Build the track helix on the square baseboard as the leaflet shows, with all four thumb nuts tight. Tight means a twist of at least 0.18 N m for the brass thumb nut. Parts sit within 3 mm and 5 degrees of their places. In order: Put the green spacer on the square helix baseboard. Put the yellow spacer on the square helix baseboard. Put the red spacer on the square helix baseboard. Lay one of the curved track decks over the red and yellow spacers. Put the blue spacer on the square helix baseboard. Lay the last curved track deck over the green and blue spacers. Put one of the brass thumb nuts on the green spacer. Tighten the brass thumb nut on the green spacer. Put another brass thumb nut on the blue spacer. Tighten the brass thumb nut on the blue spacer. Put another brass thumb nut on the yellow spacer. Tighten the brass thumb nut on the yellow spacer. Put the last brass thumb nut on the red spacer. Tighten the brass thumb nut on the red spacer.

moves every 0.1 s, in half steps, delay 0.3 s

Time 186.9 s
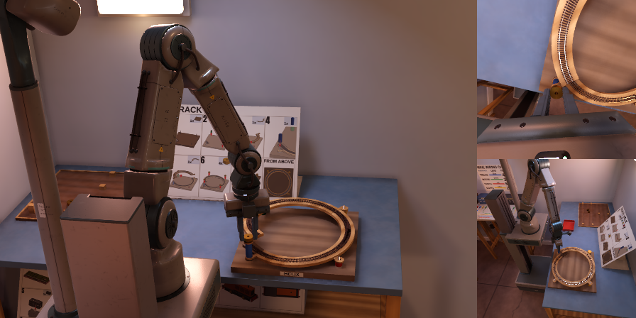C526 R496742628500600500600500494023e456606612

R503500503501612498500e468514533
R503500503498612499500
R503500503498614499500
R502500501498614499500
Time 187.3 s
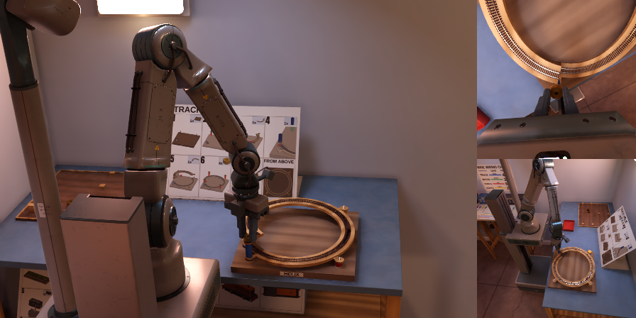C526 R496742628500600500562500422023e450609618

R503500500498612499500
R503500500498612499500e463528542
R503500500498614499500
R503500500498614499500
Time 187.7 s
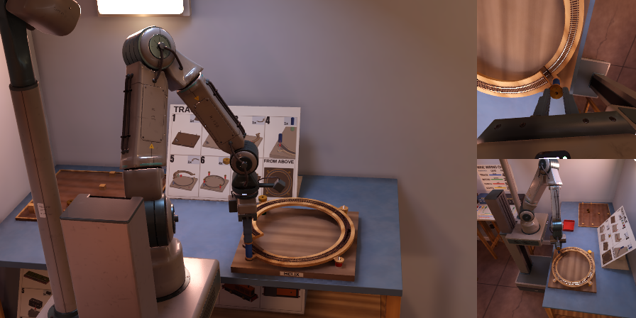C526 R496742629500600500484500401023e443613626

R501500498498612499500e464538545
R500500500498612499500
R500500500498612499500
R500500500498614499500
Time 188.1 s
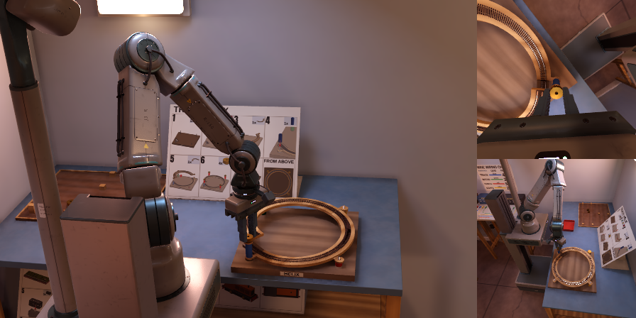C526 R496742629500600500416499446023e435620635

R500500500498588499500e477536530
R500500500500544500500
hold
hold
